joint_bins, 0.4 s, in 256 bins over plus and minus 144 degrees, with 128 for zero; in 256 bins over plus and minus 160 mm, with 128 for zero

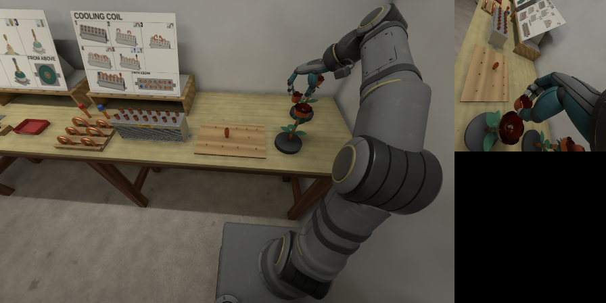R joints 21 12 5 69 33 82 -65, 494 -21 243, 0 0 -100, 65 76 0, 26, tips 13 19 104, 20 58 105, 5 58 105. Torso joints 382. Camera 14 164 547, 61 5 -79, 8 -100 0

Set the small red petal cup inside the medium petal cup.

131 130 127 128 129 130 124 35 128 128 128 128 128 128 128 128 128 128
